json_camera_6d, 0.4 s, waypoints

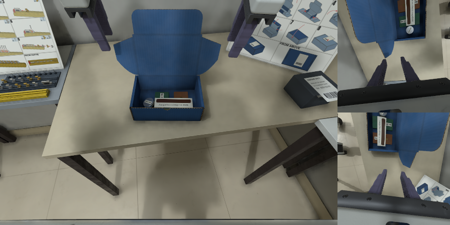R 175 -182 446, 1 37 93, 8 -93 36, 45. L -175 -206 462, 0 35 94, 3 94 -35, 45. Base. Head 0 54. Camera 1295, 0 -59 -81
{"right": {"position": [0.175, -0.182, 0.446], "rotation": [-0.997, -0.074, 0.037, 0.083, -0.928, 0.364], "gripper": 0.045}, "left": {"position": [-0.175, -0.206, 0.462], "rotation": [1.000, -0.022, 0.013, 0.026, 0.936, -0.350], "gripper": 0.045}, "base": [0.000, 0.000, 0.000], "head": [-0.001, 0.941]}

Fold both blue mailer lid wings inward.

{"right": {"position": [0.157, -0.227, 0.496], "rotation": [-0.999, 0.033, -0.010, -0.034, -0.938, 0.344], "gripper": 0.045}, "left": {"position": [-0.166, -0.225, 0.494], "rotation": [1.000, -0.025, 0.009, 0.027, 0.939, -0.344], "gripper": 0.045}, "base": [0.000, 0.000, 0.000], "head": [-0.002, 0.941]}
